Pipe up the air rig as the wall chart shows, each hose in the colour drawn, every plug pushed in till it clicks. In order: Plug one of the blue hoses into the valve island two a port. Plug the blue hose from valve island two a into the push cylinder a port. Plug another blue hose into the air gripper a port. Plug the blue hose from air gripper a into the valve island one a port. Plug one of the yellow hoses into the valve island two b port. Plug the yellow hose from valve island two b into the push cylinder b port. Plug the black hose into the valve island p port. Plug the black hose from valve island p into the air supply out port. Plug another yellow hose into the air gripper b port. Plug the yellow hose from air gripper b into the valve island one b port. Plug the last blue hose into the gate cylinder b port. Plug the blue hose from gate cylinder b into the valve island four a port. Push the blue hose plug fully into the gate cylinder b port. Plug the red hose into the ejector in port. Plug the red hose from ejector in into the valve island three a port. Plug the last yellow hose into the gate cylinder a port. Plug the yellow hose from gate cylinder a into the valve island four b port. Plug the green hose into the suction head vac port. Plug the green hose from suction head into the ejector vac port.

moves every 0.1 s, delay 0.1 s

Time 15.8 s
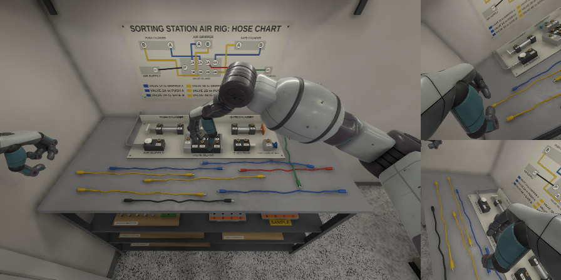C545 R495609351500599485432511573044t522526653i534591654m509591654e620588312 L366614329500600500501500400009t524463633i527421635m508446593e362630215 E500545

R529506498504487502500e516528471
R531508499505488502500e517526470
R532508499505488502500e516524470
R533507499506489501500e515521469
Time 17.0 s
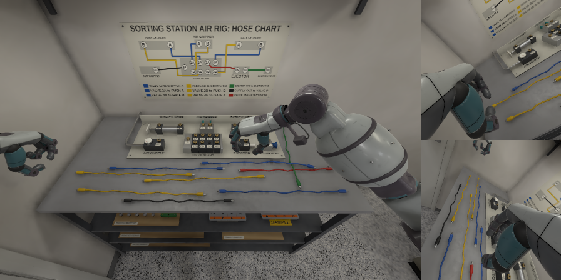C545 R535617350499599512406495533044t522526653i534591654m509591654e639613273 L366614329500600500501500400009t524463633i527421635m508446593e362630215 E500545

R529504496507492497500e510504475
R527505496507493497500e510503476
R526503497507494496500e509501478
R524503496506494496500e508500480
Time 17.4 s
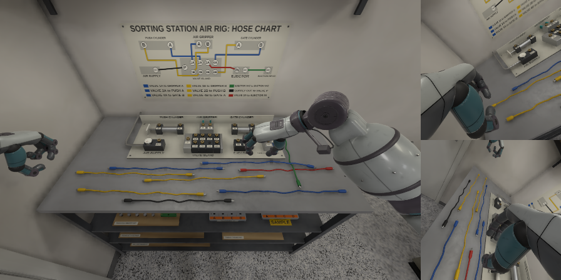C545 R548619349500598522403495522044t522526653i534591654m509591654e644615262 L366614329500600500501500400009t524463633i527421635m508446593e362630215 E500545

R521502496505495497500e507500482
R519503497505495497500e507500484
R517502497504495497500e506499487
R515501497504496497500e505498489
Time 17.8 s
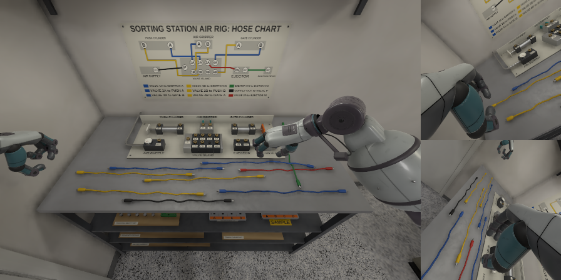C545 R557620348502595531401498514044t522526653i534591654m509591654e647615254 L366614329500600500501500400009t524463633i527421635m508446593e362630216 E500545

R512500498503497497500e504498490
R510501498503498498500e503499492
R508500498502498498500e503499494
R505502498501498499500
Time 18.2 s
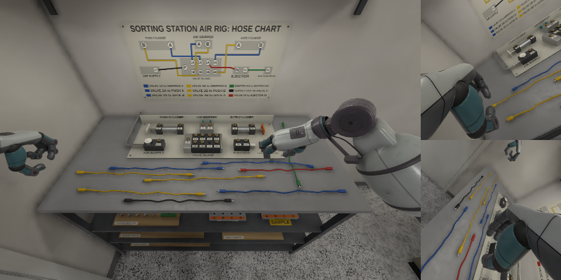C545 R562620348504593536400501509044t522526653i534591654m509591654e649615250 L366614330500600500501500400009t524463633i527421635m508446593e362630216 E500545

hold
R501500500
hold
hold
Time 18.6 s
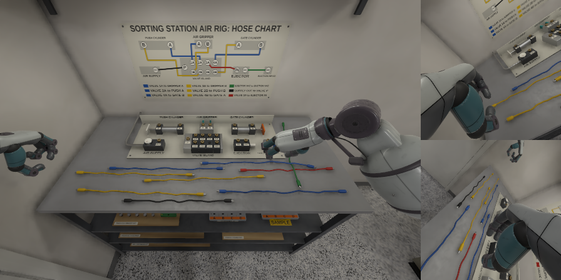C545 R564620347504593537400501508044t522526653i534591654m509591654e649614248 L366614329500600500501500400009t524463633i527421635m508446593e362630215 E500545

L502501501
Rt500503500i500497500m500497500 L511506507t500497500i500503500
Rt500506500i500494500m500494500 L521511514t500498499i500502499
Rt500510500i500491500m500491500 L530516520t501491497i501508497m500500497
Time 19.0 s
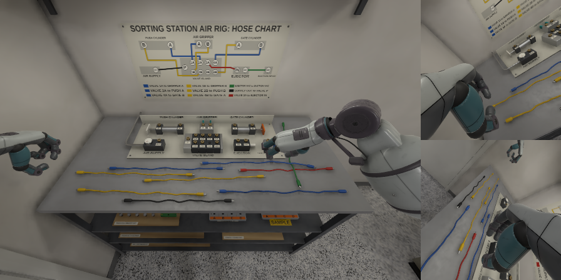C545 R564620347504593537400502508042t522527653i534589654m509589654e650614248 L369615331500600500501500400007t524462633i527422635m508446593e362631216 E500545

R500500501t500503500i500499500m500499500 L535518524501501500500t500499500i500502500m501500500
Rt501514497i499494499m500494498 L538520525t500499500i500502500
Rt500499500i500499500m500499500 L539521526t501493498i501507498m500500498
Rt499501501i500496501m500497501 L539522526t500500501i500499501m500500501e515513520
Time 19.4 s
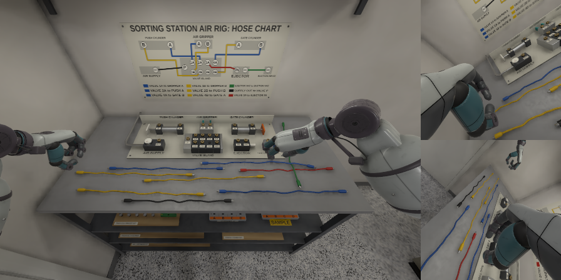C545 R564620347504593537400502508024t522538652i533583654m509583653e649614248 L383623341500600500500500400002t524459632i527426634m509446592e364633222 E500545

Rt500499501i500500501m500500501 L539523526502501500500t500497499i500503499m500500499e519515520
Rt501517496i499492498m500493498 L539524525t499505502i499495502m500500502
Rt500500501i500499499m500498500 L538525524502502499500t499503501
Rt500505499i500495499m500497499 L537525525503502499500
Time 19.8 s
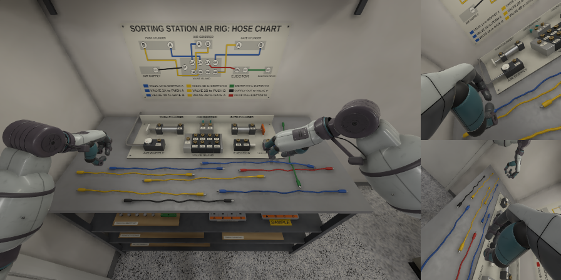C545 R564621347504593537400502508014t522544651i533578654m509578653e649614248 L399633352499600501499501400000t524457632i527427634m509446592e371638231 E500545

Rt499491502i501503501m500502501 L536526524503502500500i500499501
L533524522502502500500
L529521519502502500500
L523517515
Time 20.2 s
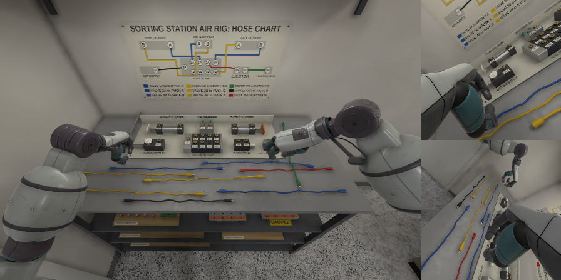C545 R564620347504593537400502508021t521538653i534579654m509579654e649614248 L413643361500600503496503400003t524459633i527425635m509446593e379643238 E500545

L518513511502501499500
L510507507
hold
hold
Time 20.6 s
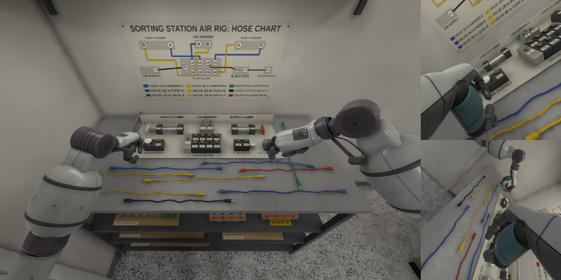C545 R564620347504593537400502508023t521536653i534580654m509579654e649614248 L420648366500600505495505400003t524459633i527425635m509446593e384646241 E500545

hold
L500512499
L501524499
L501533499
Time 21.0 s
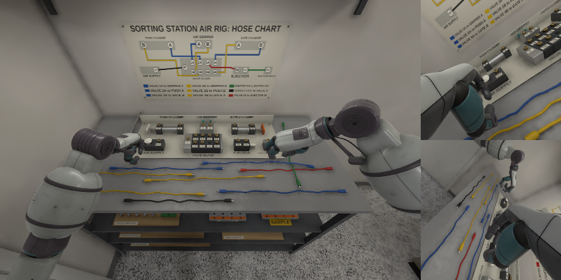C545 R564620347504593537400501508023t521536653i534580654m509579654e649614248 L420651366500600505495505400003t524459633i527425635m509446593e384646240 E500545

L500534500
L499533500
L499529499
L500522499
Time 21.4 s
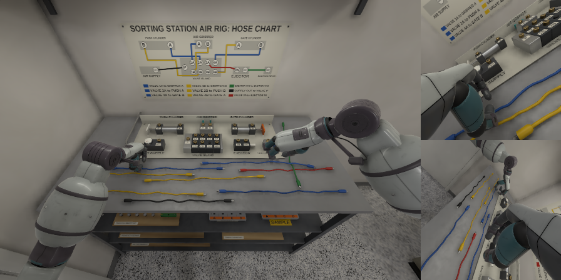C545 R564620347504593537400501508023t521536653i534580654m509579654e649614248 L420664365500600505495505400003t524459633i527425635m509446593e387649234 E500545

L501516500
L500509500
L500504500
hold
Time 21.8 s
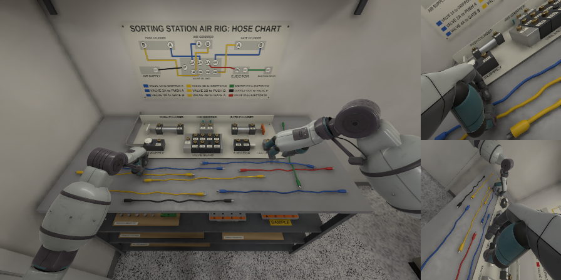C545 R564620347504593537400501508023t521536653i534580654m509579654e649614248 L420670365501600505495505400003t524459633i527425635m509446593e388650231 E500545

hold
hold
L500502500
L500504500
L500505500
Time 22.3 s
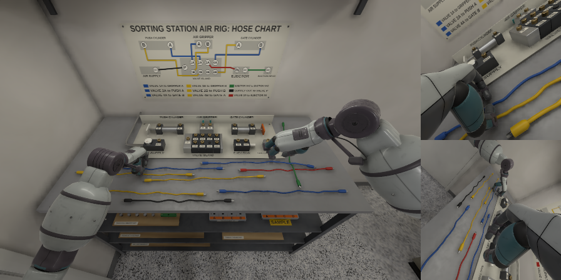C545 R564620347504593537400501508023t521536653i534580654m509579654e649614248 L420670365500600505495505400003t524459633i527425635m509446593e388650231 E500545

L500500500t501500501
hold
hold
hold
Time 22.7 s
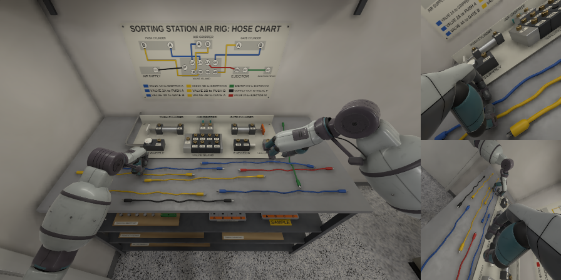C545 R564621347504593537400501508023t521536653i534580654m509579654e649614248 L420670365500600505495505400003t524458633i527425635m509446593e388650231 E500545

hold
hold
Lt500501501
L500502501
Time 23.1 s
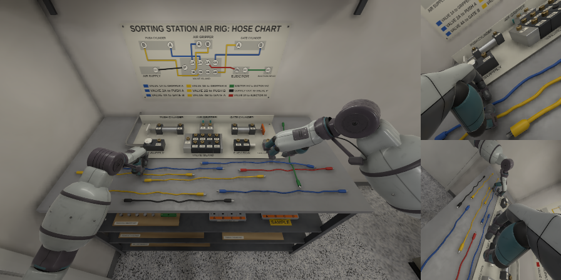C545 R564620347504593537400501508023t521536653i534580654m509579654e649614248 L420670365500600505495505400003t524458633i527425635m509446593e388650231 E500545

hold
L500502500
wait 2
L500503500
L500504500t500501500
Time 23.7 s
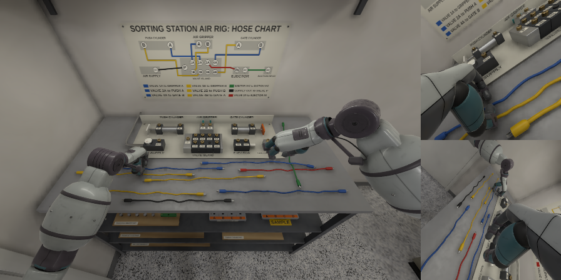C545 R564620347504593537400501508023t521536653i534580654m509579654e649614248 L420670365500600505495505400003t524459634i527425635m509446593e388650231 E500545

hold
hold
Lt500501500
hold
Rt500498500i500502500m500502500 Lt500499500i500502500
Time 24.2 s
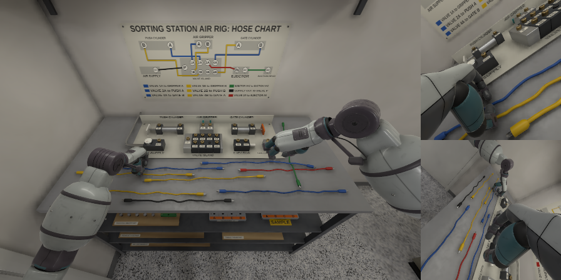C545 R564621347504593537400501508023t521536653i534580654m509579654e649614248 L420670365500600505495505400003t524459633i527425635m509446593e388650231 E500545

Rt500494500i500506500m500506500 Lt500496500i500505500
Rt500491500i500509500m500509500
Rt500491500i500509500m500509500 Lt500496500i500505500
Lt500496500i500505500
hold
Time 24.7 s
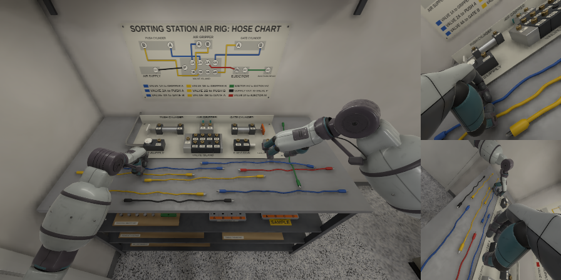C545 R564620347504593537400501508039t521528653i534588654m509588654e649614249 L420670365500600505495505400000t524457633i527430635m509446593e388650231 E500545

Lt500496500i500505500
Lt500496500i500504500
Lt501500500i500504499
Lt501496498i501504498
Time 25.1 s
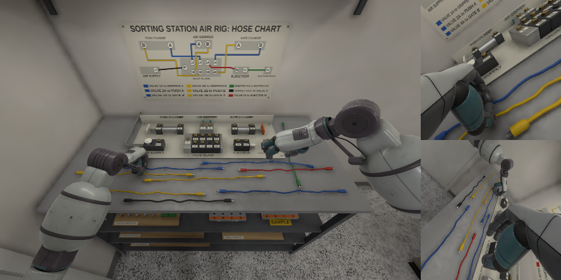C545 R564620347504593537400501508044t521526653i534591654m509590654e649614249 L420670365500600505495505400000t524455634i528435636m509446593e388650231 E500545

Lt502487493i503512493m500500497
Lt503479488i504518487m500501496
Lt504476487i505520486
Lm500500496
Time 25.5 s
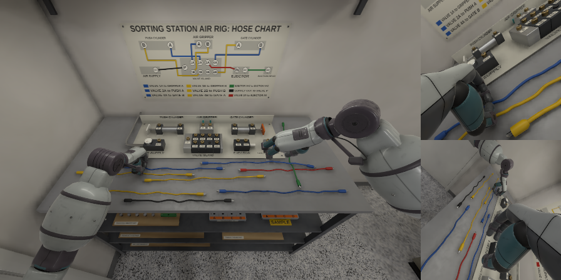C545 R564620347504593537400501508044t521526653i534591654m509591654e649614248 L420670365501600505495505400000t524455633i528436635m509446590e388650231 E500545

L500501501i505520486m500500496
L501489500i505521485m500500496
L503474500m500500496
L505464499500500497500t504477486m500500496
